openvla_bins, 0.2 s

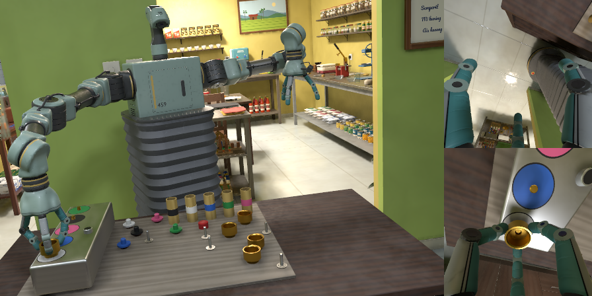R -433 241 1045, 10 97 24, 99 -7 -12, 40, tips 0 -27 146, 25 14 146, -25 13 146. L 290 -194 1634, 9 97 23, -52 25 -81, 142, tips 0 82 147, 71 -41 147, -71 -41 147. Base. Camera 561, -10 -97 -23

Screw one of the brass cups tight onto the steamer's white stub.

128 128 128 136 206 147 45 128 128 128 128 128 128 128 128 128 128 128 128 128 128 128 255 128 128 128 128 128 128 128 128 128 128 128 128
